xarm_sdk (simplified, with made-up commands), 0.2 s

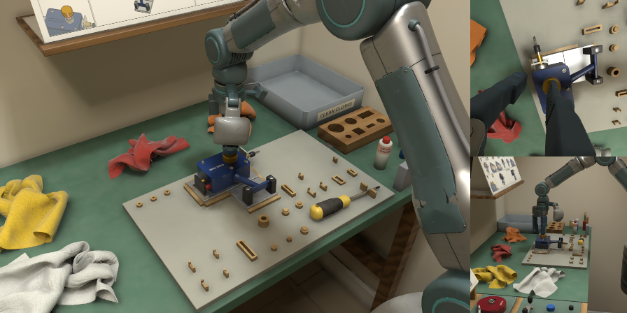R 626 -95 105, 0 0 -100, -80 60 0, 39. Base. Camera 13 436 695, 59 -53 -60, -66 -75 0
arm.set_servo_cartesian([626.2, -94.6, 104.8, -180.0, -0.2, -126.6])
arm.set_gripper_position(366)
base.move(0.0, 0.0, 0.0)

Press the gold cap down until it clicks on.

arm.set_servo_cartesian([626.3, -94.4, 100.5, -180.0, -0.2, -126.6])
